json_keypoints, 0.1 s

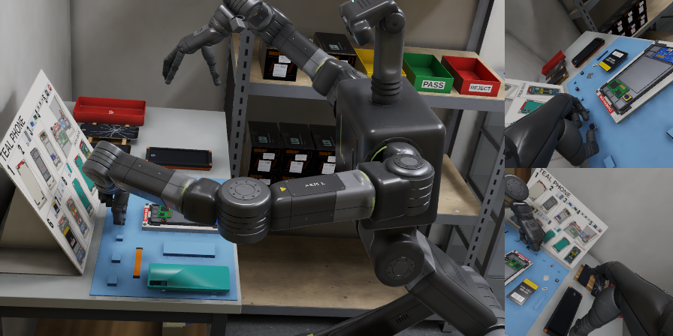R 451 -225 253, 0 0 -100, 100 0 0, 96, tips 15 -12 123, 21 106 124, 4 106 125, -13 107 122, -28 104 102. L 605 24 16, 0 0 -100, 12 99 0, 9, tips 18 -30 106, 18 -64 108, 6 -43 74, -10 -40 66, -21 -39 60. Base. Camera 548 1324 886, -15 -86 -48, -99 11 11
{"right": {"points": [451.4, -225.2, 373.2, 393.0, -225.0, 253.4, 509.0, -225.0, 253.0], "thumb": [14.9, -12.0, 123.1], "index": [21.1, 105.6, 124.2], "middle": [3.9, 106.3, 125.3], "ring": [-12.6, 106.7, 121.6], "little": [-28.2, 104.4, 102.2]}, "left": {"points": [604.8, 24.7, 136.0, 606.4, 38.7, 15.9, 603.0, 10.3, 16.0], "thumb": [17.5, -30.1, 106.3], "index": [17.8, -64.0, 107.9], "middle": [6.5, -43.4, 74.5], "ring": [-9.7, -40.1, 66.2], "little": [-21.2, -39.2, 59.7]}, "base": [0.0, 0.0, 0.000]}

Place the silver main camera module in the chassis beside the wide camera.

{"right": {"points": [451.4, -225.1, 373.1, 393.0, -224.9, 253.3, 509.0, -224.9, 252.9]}, "left": {"points": [604.7, 24.1, 130.2, 606.6, 38.3, 10.2, 602.5, 9.6, 10.3], "thumb": [17.6, -30.1, 106.4], "index": [17.8, -64.1, 107.9], "middle": [6.1, -43.5, 74.6], "little": [-20.7, -38.6, 59.6]}, "base": [-0.1, 0.0, 0.000]}
